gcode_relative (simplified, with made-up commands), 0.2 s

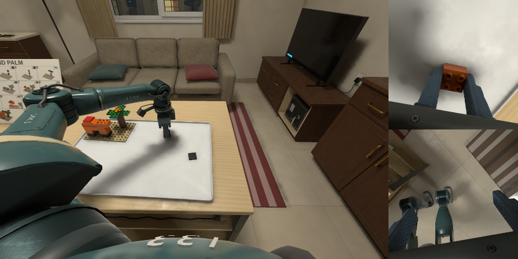R 391 -279 273, 0 0 -100, 0 -100 0, 110. L 485 419 22, 1 1 -100, 75 67 1, 30. Base. Head 31 41. Camera 102 43 494, 65 39 -66, 51 -86 0

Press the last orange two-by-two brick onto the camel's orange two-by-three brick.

T2 G91 G1 X-2.2 Y3.5 Z7.7 A0.0 B0.0 C0.0 S0.0
